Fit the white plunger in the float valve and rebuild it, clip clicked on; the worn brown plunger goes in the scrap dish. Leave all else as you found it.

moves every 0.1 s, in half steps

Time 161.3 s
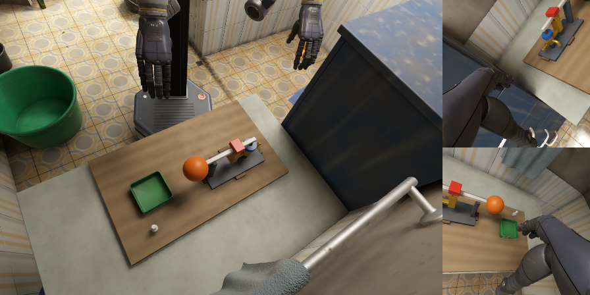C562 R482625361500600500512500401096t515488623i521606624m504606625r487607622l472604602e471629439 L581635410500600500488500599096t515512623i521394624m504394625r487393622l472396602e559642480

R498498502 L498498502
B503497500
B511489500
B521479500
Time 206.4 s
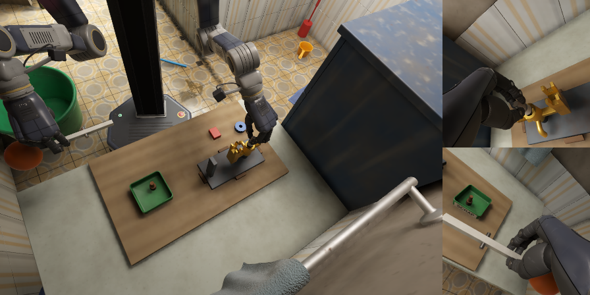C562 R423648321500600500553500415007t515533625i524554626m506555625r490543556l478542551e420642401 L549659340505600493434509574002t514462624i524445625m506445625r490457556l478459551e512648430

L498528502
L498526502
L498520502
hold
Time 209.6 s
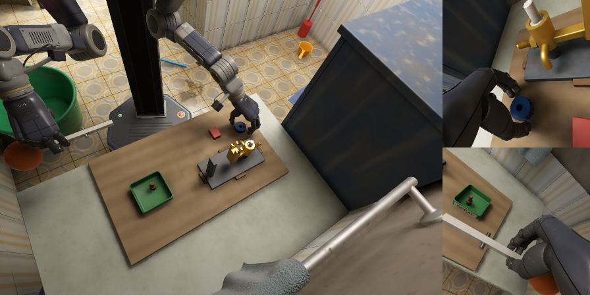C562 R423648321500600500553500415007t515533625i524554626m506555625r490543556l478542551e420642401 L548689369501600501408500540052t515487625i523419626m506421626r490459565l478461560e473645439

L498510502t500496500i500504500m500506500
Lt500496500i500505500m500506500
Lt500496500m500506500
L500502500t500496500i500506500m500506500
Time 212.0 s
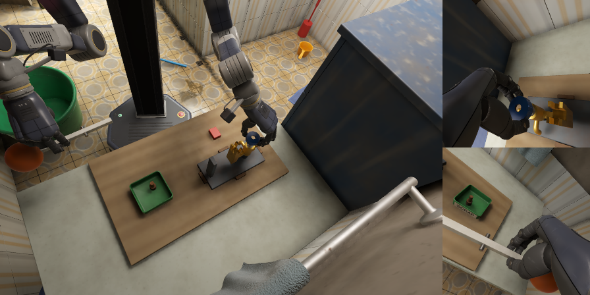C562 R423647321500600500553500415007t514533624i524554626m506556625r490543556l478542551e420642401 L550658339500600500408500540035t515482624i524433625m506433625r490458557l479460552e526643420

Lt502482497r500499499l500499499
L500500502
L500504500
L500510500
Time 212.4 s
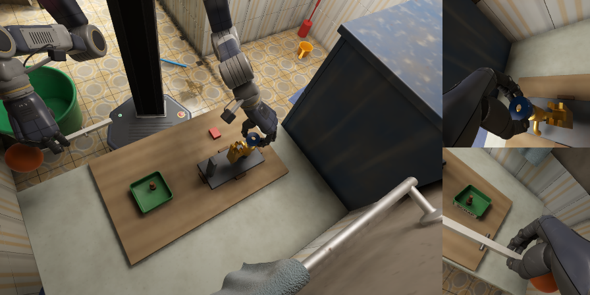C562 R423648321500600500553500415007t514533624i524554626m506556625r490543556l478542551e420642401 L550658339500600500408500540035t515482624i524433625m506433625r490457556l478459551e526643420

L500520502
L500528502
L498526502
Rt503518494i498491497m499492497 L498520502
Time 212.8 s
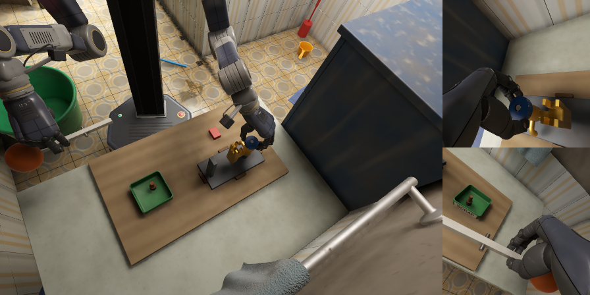C562 R423648321500600500553500415007t514533624i524554626m506556625r490543556l478542551e420642401 L550664339500600500408500540035t515482624i524433625m506433625r490457556l478459551e523644422

L498518502
L498514502
L498506502
hold
hold
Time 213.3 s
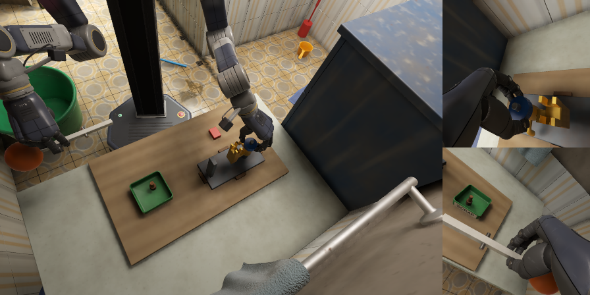C562 R423648321500600500553500415007t515533624i524555626m505556626r490543556l478542551e420642401 L550667339500600500408500540035t515482624i524433625m506433625r490457556l478459551e522645423

L500498502500512500500
L500498502500528500500
L498500500500550500500
L498500500500570500500e490504535
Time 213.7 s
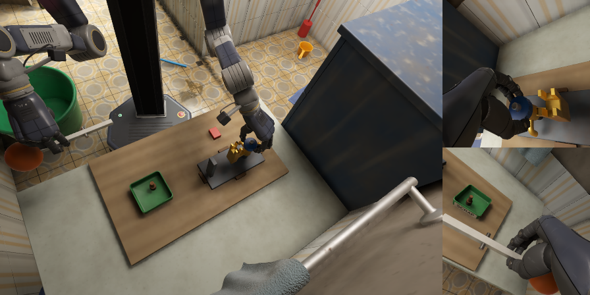C562 R423648321500600500553500415007t515533624i524555626m505556626r490543556l478542551e420642401 L550667339500600500419500559035t516482625i524433625m505433625r490457556l478459551e520646427

L498500500498580500500
L498500500498582500500t500482496m501506498l500499500
L496500500500584500500
L496500500500578500500e547482512
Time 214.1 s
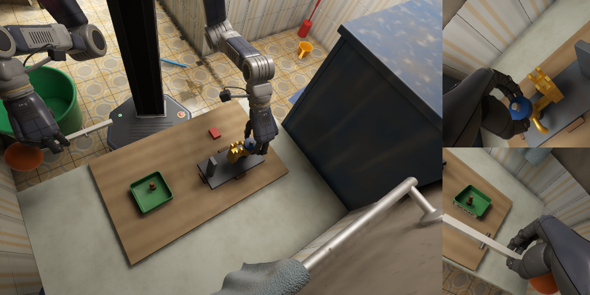C562 R423648321500600500553500415007t515533624i524555626m505556626r490543556l478542551e420642401 L550667339500600500468500595035t516482624i524433625m506433625r490457556l478458551e522645432

L498498502498548500500
hold
hold
hold
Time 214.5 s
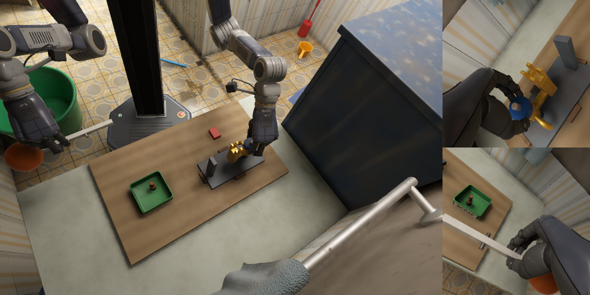C562 R423648321500600500553500415007t515533624i524555626m505556626r490543556l478542551e420642401 L550667339500600499489501599035t516482624i524432625m507432625r490457556l478458551e526643433

L502502496500492500500t500491499i499504499m500503499
L504504490500486500500t500501500i500501500m500501500
L507506484500482500500t500501500i500498500m500498500
L511506477500482500500t500500499i500496500m500496500
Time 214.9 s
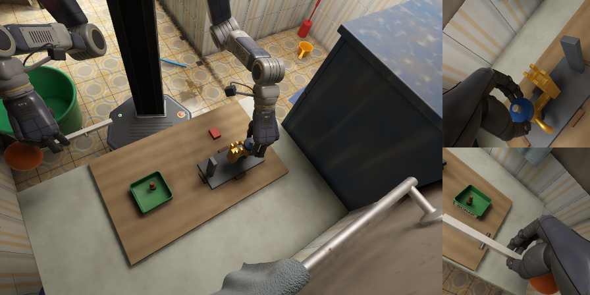C562 R423647321500600500553500415007t515533624i524555626m505556626r490543556l478542551e420642401 L550667338500600500482500598038t515487624i524433625m507434625r490457556l478458551e526643432

L523504477500482498500t500498500i500494500m500494500
L535502476500480498500t500497500i500489500m500489500r500501502l500501501
L533500468498480500500t501500500i500483500m500483500r500503503l501502505
L520500461498482500500r500502506l500501503
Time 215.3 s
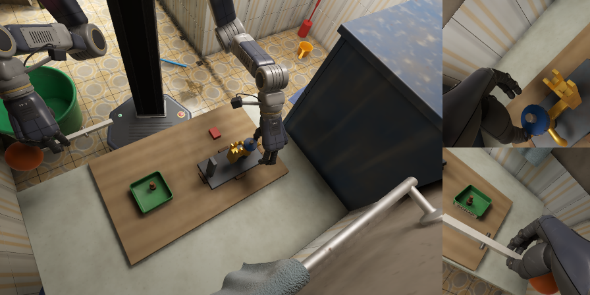C562 R423648321500600500553500415007t515533624i524555626m505556626r490543556l478542551e420642401 L557668333500600501468499595058t511497624i524424625m507424625r490458557l478459552e531641428

L500500462498482500500t506499501m500492501r500501504l501502504
L484498467498480498500t507499501r500500503l501502503
L471498481498480500500t509499501r500500502l501501503
L460498496498480500500t512501501r500500502
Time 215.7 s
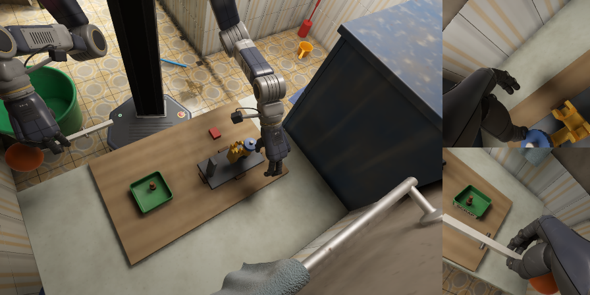C562 R423648320500600500553500415007t515533624i524555626m505556626r490543556l478542551e420642401 L558668325500600500454500589063t509490624i524413625m507412626r490460563l479461557e532640423

L459500514500480500500t512506500r500500502l500500502
L465502532500480500500t508511500r500500502
L482502545500480500500t501513499r500500502e469518523
L500502548500482500500t496511499
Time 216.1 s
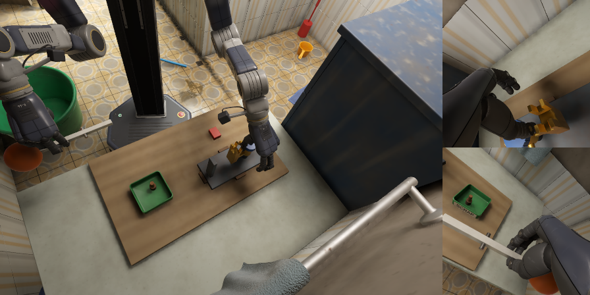C562 R422648320500600500552500415007t515533624i524555626m505556626r490543556l478542551e419642401 L551668328500600500443500582065t524493625i524413625m507412626r490460565l478461559e526643425

L518500541500482500500t494507499
L529500529500482500500t493503499
L539500512500482500500t493499500
L542500498500482500500t493496500
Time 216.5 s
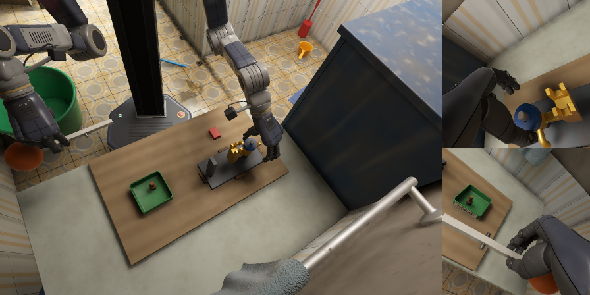C562 R423648321500600500553500415007t515533624i524555626m505556626r490543556l478542551e420642401 L556669336500600499432500573077t520504623i524413625m507412626r490460566l478461559e523645428

L537498482500482500500t494493501
L527498469500482500500t500491501
L506498464500482498500t505491501
L486498467500482498500t508492501
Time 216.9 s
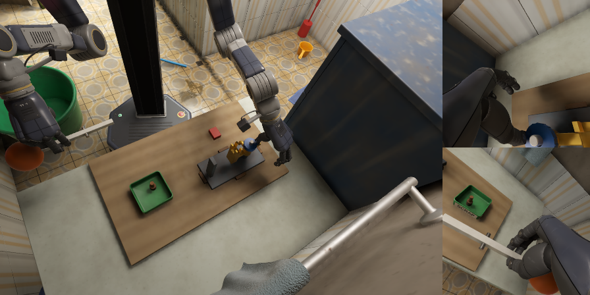C562 R423648321500600500553500415007t515533624i524555626m505556626r490543556l478542551e420642401 L564669333500600500423500563072t506500623i524413625m507412626r490460566l478461559e529642422

L467500480498482500500t510496501
L458500494498480500500t511503501
L455502514500480500500t510509501
L457504530502482500500t505515500
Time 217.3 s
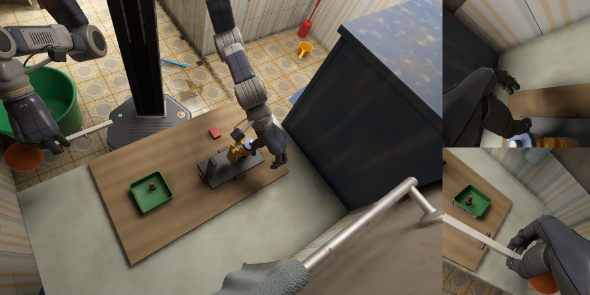C562 R423648320500600500553500415007t515533624i524555626m505556626r490543556l478542551e420642401 L558668329500600499414501550056t522484625i524413625m507412626r490460566l478461559e528642419

L472504543502482500500t498516499
L490502545500484500500t494513499e481510521
L499500530500490500500t491508499
Lt491503499
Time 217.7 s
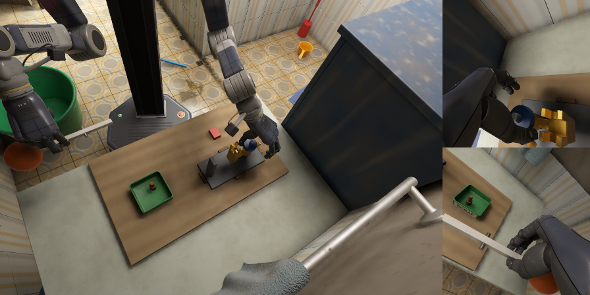C562 R423647321500600500553500415007t515533624i524555626m505556626r490543556l478542551e419642401 L555669337500600500408500540075t520502624i524413625m507412626r490460566l478461559e523644422

Lt493499500
Lt495498500
Lt497496500
Lt498495500
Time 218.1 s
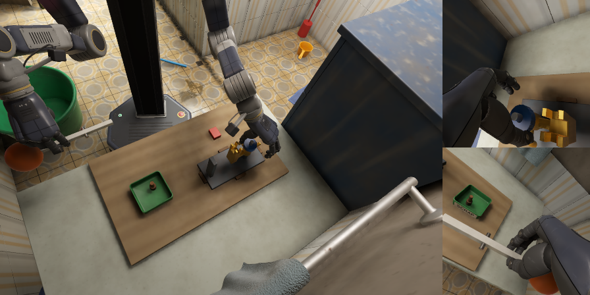C562 R423648321500600500553500415007t515533624i524555626m505556626r490543556l478542551e420642401 L555669337500600500408500540075t513502624i524413625m507412626r490460566l478461559e523644422

L506498508500498500500t499495501
L519498517t500494501
L533498518500496500500
L540498508498494500500t500491501
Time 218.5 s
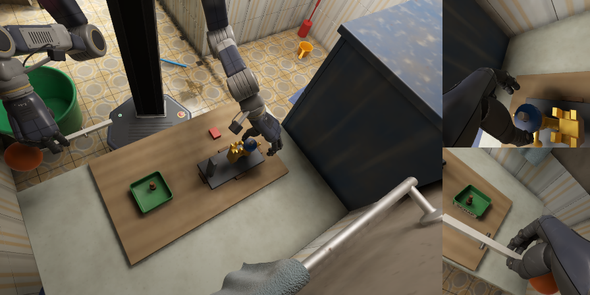C562 R423648321500600500553500415007t515533624i524555626m505556626r490543556l478542551e420642401 L557669340500600500408499539076t512503624i524413625m507412626r490460566l478461559e523644424

Rt503517494i498490496m500492495 L542498490498494498500t501489501
L535498474500494498500t506488501
L516500465500494500500t509489501
L496500462t511494501
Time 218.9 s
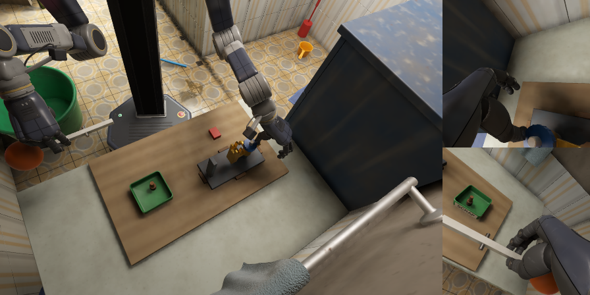C562 R423647321500600500553500415007t515533624i525554626m506555625r490543556l478542551e420642401 L565669337500600500406500535065t507492624i524413625m507412626r490460566l478461559e528642420

L477500469498494500500t511500501
L463500482t509505501
L456500498500494500500t506509500
L457500514500494500500t502512500
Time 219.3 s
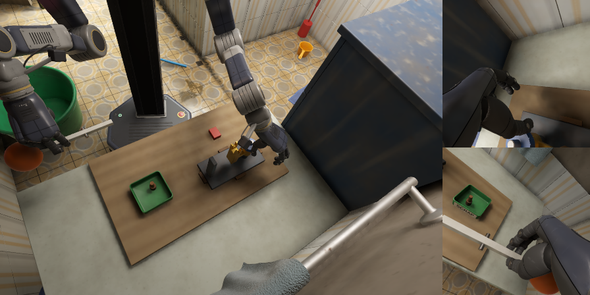C562 R423648320500600500553500415007t515533624i525554626m506555625r490543556l478542551e420642401 L561669331500600500405500532058t521485625i524413625m507412626r490460566l478461559e528641415

L465500528500496498500t497513500e487510517
L480500539500496498500t494511499
L498500540500494500500t492507499
L516500537t491503499
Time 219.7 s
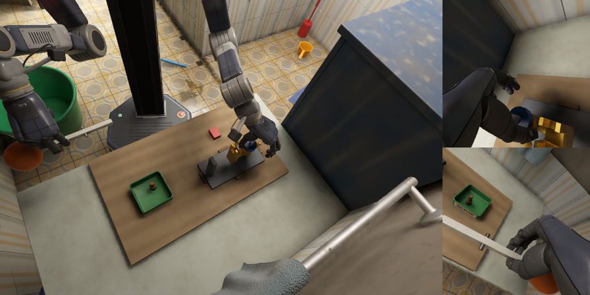C562 R423648321500600500553500415007t515533624i525554626m506555625r490543556l478542551e420642401 L555669338500600499404501527075t521502624i524413625m507412626r490460566l478461559e524644420

L529500527500496500500t492498500
L539498512500494500500t493495500
L542498496500494500500t496493500
L537498478500496500500t501491501
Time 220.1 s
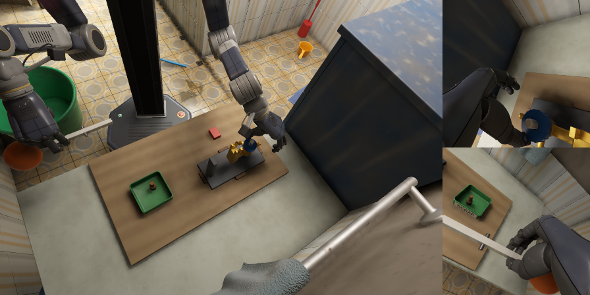C562 R423648321500600500553500415007t515533624i525554626m506555625r490543556l478542551e420642401 L561670341500600500403500524076t508503623i524413625m507412626r490460566l478461559e524644422

L525496485500496500500t507493501
L509494514498494500500t511494502
L486496535500494500500t511497501
L464496534500494498500t507499501
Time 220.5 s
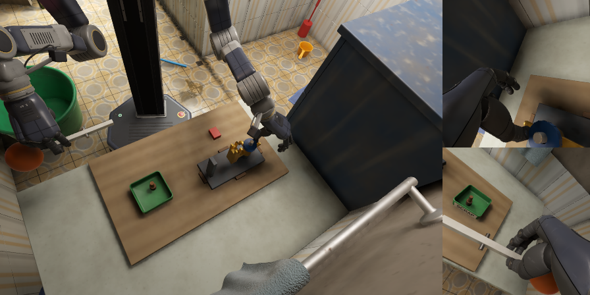C562 R423648320500600500553500415007t515533624i525554626m506555625r490543556l478542551e420642401 L565669343499600500402499521066t514494624i524413625m507412626r490460566l478461559e524644422

L453496518500494498500t502501500
L450498498500494500500t500502500
L451498480500494500500t499502500
Rt503518494m500493497 L454496468t499501500e519488469
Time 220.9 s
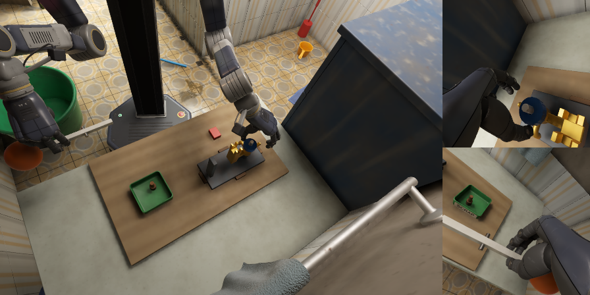C562 R423648321500600500553500415007t515533624i525554626m506555625r490543556l478542551e420642401 L555669344500600500401500517067t516495625i524413625m507412626r490460566l478461559e521645422

L467494472500496500500t499499500
L483496489
hold
hold
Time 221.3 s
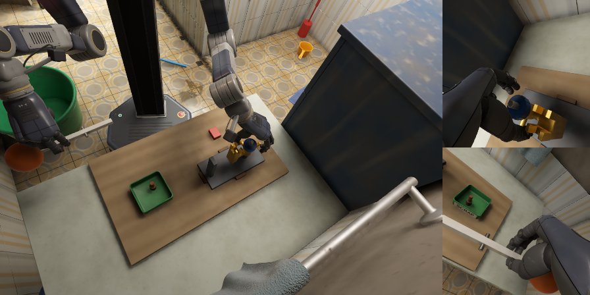C562 R423648321500600500553500415007t515533624i525554626m506556625r490543556l478542551e420642401 L550669339500600500401500515067t515494625i524413625m507412626r490460566l478461559e523643418

hold
hold
Lt500497500i500505501m500504500
Lt500496500i500506501m500505500
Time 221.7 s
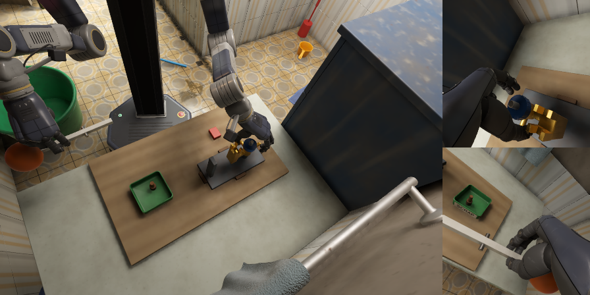C562 R423648321500600500553500415007t515533624i525554626m506556625r490543556l478542551e420642401 L550669339500600500401500515063t515493625i524415626m507415626r490460566l478461559e523643418

Lt500496500m500505500
Lt500496500i500505500m500506500
Lt500496500i500505500m500506500
Lt499496500i500505500m500506500
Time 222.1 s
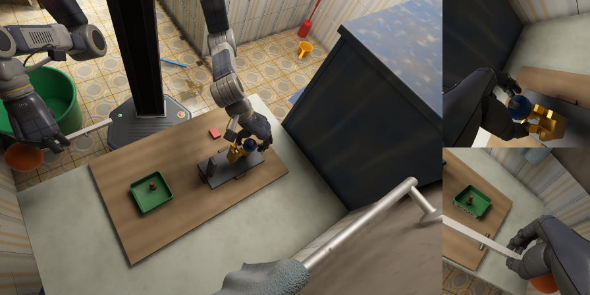C562 R423648321500600500553500415007t515533624i525554626m506556625r490543556l478542551e420642401 L550668339500600500401500515051t516488625i524422626m507422626r490460566l478461559e523643418

Lt499496500i500506500m500506500
Lt500496500i500507500m500506500
Lt500496500i500507500m500506500
Lt500495500i500507500m500506500
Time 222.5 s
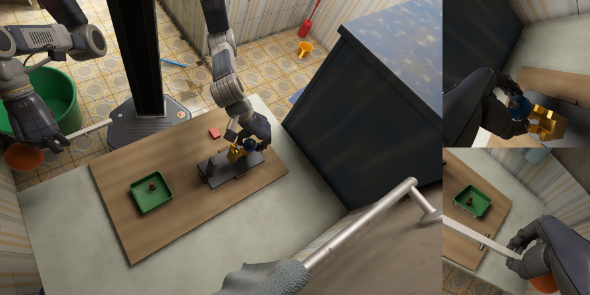C562 R423648321500600500553500415007t515533624i525554626m506556625r490543556l478542551e420642401 L550668339500600500401500515040t515483625i524429626m507428626r490460566l478461559e523643418

Lt500495499i500502499m500501499
Lt500495500
Li499505499m499504499
Lt501491499i499509499m499508499r500500498l501499498
L498498500500502500500m500508498r500500497
L498498502500512500500t501490498i499509498r500500497l501499497
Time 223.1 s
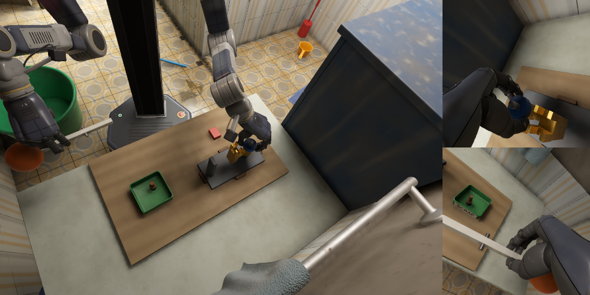C562 R423648321500600500553500415007t515533624i525554626m506556625r490543556l478542551e420642401 L550668339500600500401500515036t515481625i524431626m506430626r490460565l479461558e523643418

L496498502500526500500t501488498m500507498r500500497
L496500502500552500500t500487497i499509498r500500497l500500498
L496500502500574500500r500500497l500500498
Rt504518494i497490496 L496498502500582500500m500507498r500500497l500500498e476512549
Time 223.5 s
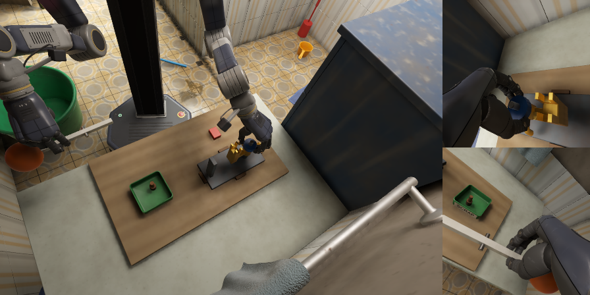C562 R423648321500600500553500415007t515533624i525554626m506556625r490543556l478542551e420642401 L550669339500600500413500550035t516481624i525431626m506430626r490460561l479460555e519646426

L496498502500584500500l500499498
L496498502500586500500i498509498r500499497l500499498
L498498502498586500500
L498498504498584500500l500499498e541488514
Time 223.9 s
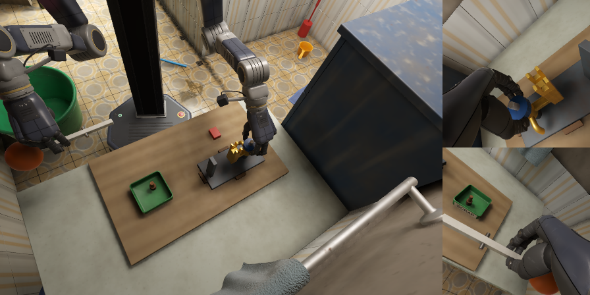C562 R423648321500600500553500415007t516533624i525554626m506555625r490543556l478542551e420642401 L550669339500600500453500588035t516481624i524431626m507430626r490459558l479459553e518646432

L498498504500578500500
L500498504500550500500t499487498r500499499
hold
hold
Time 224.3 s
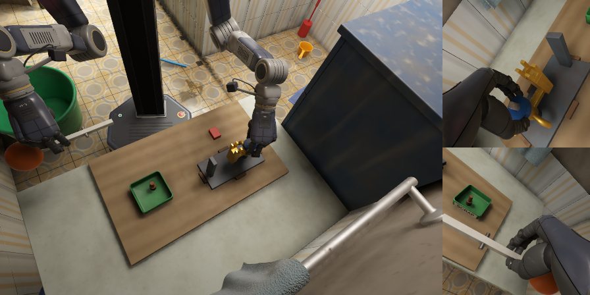C562 R423648321500600500553500415007t516533624i525554626m506555625r490543556l478542551e420642401 L549669339501600500496500600035t516481624i524431626m507430626r490458556l478458551e525644433

Lr499498499
Lt499490498i499507498m500505498r499499500
L500498504500496500500t500497500i500502500m500502500r500501500
L500498504500490500500t500501500i500499500m500499500
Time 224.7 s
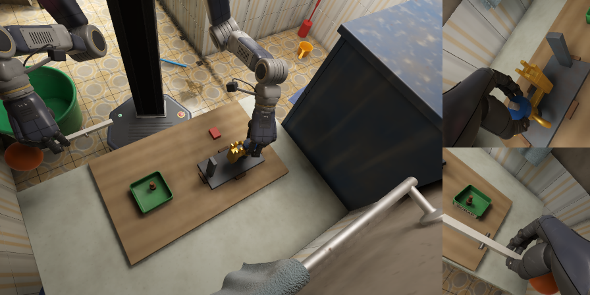C562 R423648321500600500553500415007t516533624i525554626m506555625r490543556l478542551e420642401 L549669339500600500496500600036t515481624i524431626m507430626r490457556l478458551e525644433

L500498504500480500500t500502500i500498500m500498500
L500498502500466500500t500503500i500497500m500497500
L500498502500440500500t500505500i500496500m500497500
L498498502500426500500t500502500i499493499m500495499r500501502l500501504
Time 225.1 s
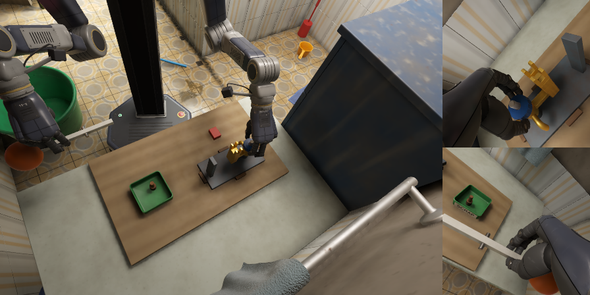C562 R423648321500600500553500415007t516533624i525554626m506555625r490543556l478542551e420642401 L550669339500600500475500597042t515484624i524428626m507427626r490459556l478458551e519646433

L496498500500450500500t500499500i499495499r500501506l500501503
L496498500500482500500i500498499r500501505l501502506
Lt500498500l500501503
Li500501500r500499504l500500503
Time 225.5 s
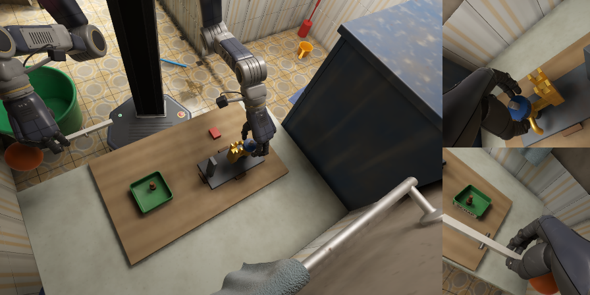C562 R423648321500600500553500415007t516533624i525554626m506555625r490543556l478542551e420642401 L550668339500600500447500585047t515484624i524423625m507423625r490460561l479460556e517647431

Lt500495500i500503500m500504500r500500504l500500503
Li500504500m500505500r500500504
Lt500495500i500504500
Lt500501500i500504500m500505500
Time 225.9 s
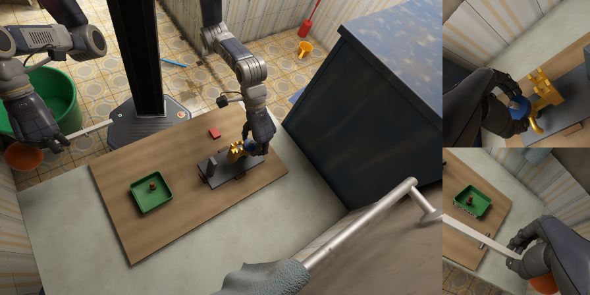C562 R423648321500600500553500415007t516533624i525554626m506555625r490543556l478542551e420642401 L550668339500600500447500585040t515481624i524426625m507427625r490460566l478461559e517647431

Li500504500m500505500
Li500504500m499500500
Li500504500
Lt500491499i499502500m500505499r500500499
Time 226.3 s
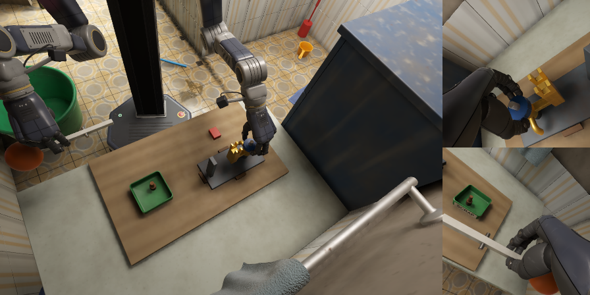C562 R423648321500600500553500415007t516533624i525554626m506555625r490543556l478542551e420642401 L550668339500600500447500585038t515482624i524430625m506428625r490460566l478461560e517647431

Lt502475494i498510497m500513496r500500497l501500498
Lt502472493i498512497m500514496
Lt502471492i498514496m499514495r500500497l501500497
L500498502500510500500t502470491i498515496m499515494r500500497
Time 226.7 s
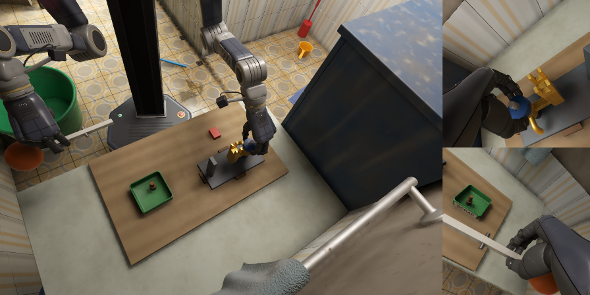C562 R423648321500600500553500415007t516533624i525554626m506555625r490543556l478542551e420642401 L549668339500600500448500586034t515479624i523431625m506430625r490460563l479460557e517647431

L500498502500520500500r500500497l500500498
L500498502500530500500r500500497l500500498
L500498502500538500500r500500497l500500498e524492509
L500500502500548500500
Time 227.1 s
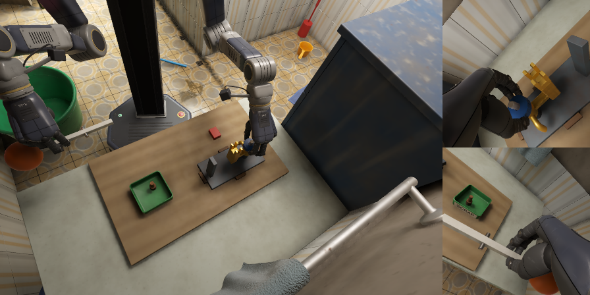C562 R423648321500600500553500415007t516533624i525554626m506555625r490543556l478542551e420642401 L550668339500600500471500596034t517479624i523430625m505431625r491460559l479460554e520646432

L500498502500552500500t502466488i498517495m500516494r500499497l500499498
L498498502498534500500t501462486i498519494m500518493l500499498
Lt500458483i498522493m500520492l500499498
Lr499499499
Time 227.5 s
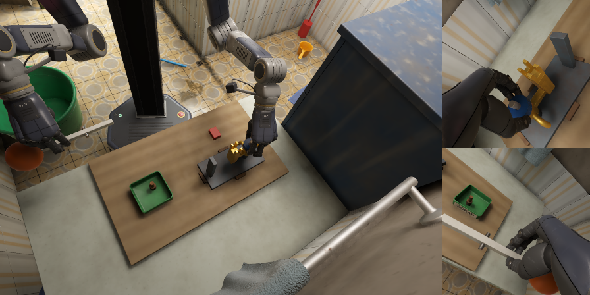C562 R423648321500600500553500415007t516533624i525554626m506555625r490543556l478542551e420642401 L550668339500600499491501600033t519479624i523430625m505431625r490459557l478459552e524644433

Lt498459483l500499499
Lt498468489i499517495m501515494
L498498500500498500500t499489498i499506499m501505499r501500500
L498498500500492500500t500501500i500499500m500499500l500501501
L498498502500480498500t500502500i499498500m499498500
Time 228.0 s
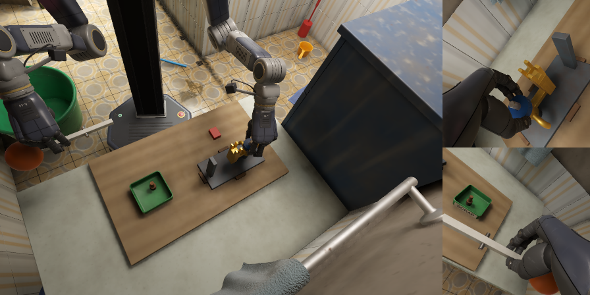C562 R423648321500600500553500415007t516533624i525554626m506555625r490543556l478542551e420642401 L550668339500600500488500599035t519481625i523430625m505430625r491459556l478459551e524644433

L498500502500468498500t500502500i500497500m499497500
L498500502500454500500t501503500i500496500m500496500
L498498502500444500500t499504500i500495500m501495500r499500503l501501502
L498498502500440500500t497502500i500497500r499501504l501502503
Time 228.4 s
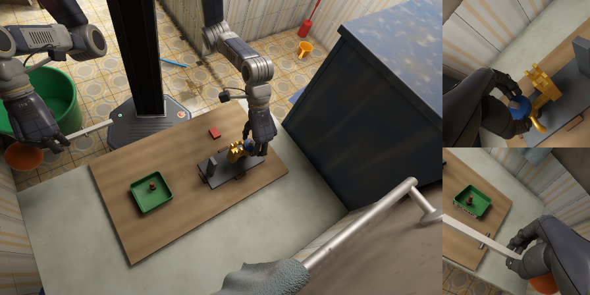C562 R423648321500600500553500415007t516533624i525554626m506555625r490543556l478542551e420642401 L550669339500600500461500592042t519483625i523426625m504427625r491459557l478459552e517646432

L498498500500444500500t497500500m501498500r499501507l501501505e499500488
L498498500500466498500m501499500
L500498502500488498500t499499500r500500504l500500503
Lt499499500r500500502
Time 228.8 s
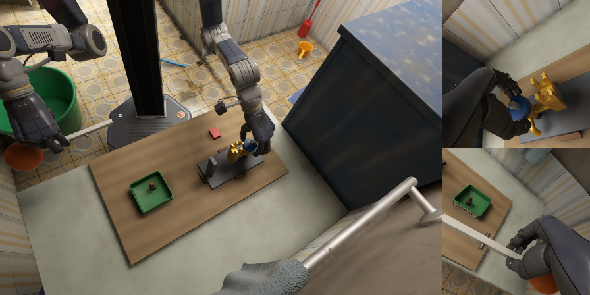C562 R423648321500600500553500415007t516533624i525554626m506555625r490543556l478542551e420642401 L550668339501600500433501575046t516484625i523424625m506424625r490460564l479461558e517647430

Rt502519494 Lr500500502l500500502
Lt499495500i500504500m500504500
Lt500495500i500505500m500505500
Lt500495500i500505500m500505500
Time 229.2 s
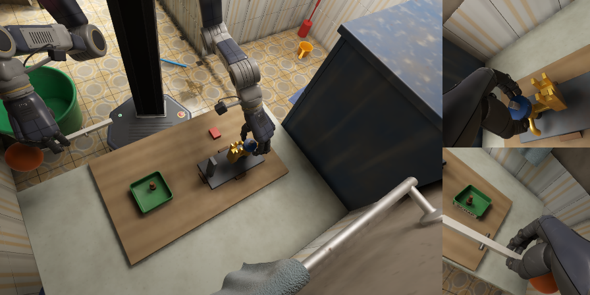C562 R423648321500600500553500415007t515533625i525554626m506555625r490543556l478542551e420642401 L550668339501600500433501575040t515482625i523427625m506427625r490460566l478461560e517647430

Lt500501500i500505500m500505500
Lt500501500i500505500m500505500
Lt500496500i500501500m500501500
Lt501489498i500502499m500501499r500500499l500500499
